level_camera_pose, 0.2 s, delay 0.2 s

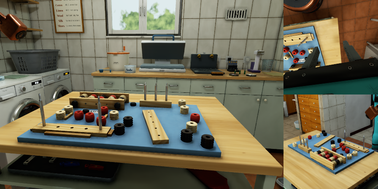R -489 52 558, 0 100 0, -100 0 5, 66. Camera 1180, 0 26 96, 100 0 0
R378513389500600500400500505066

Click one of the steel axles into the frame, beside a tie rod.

R400514401500600501400500495028
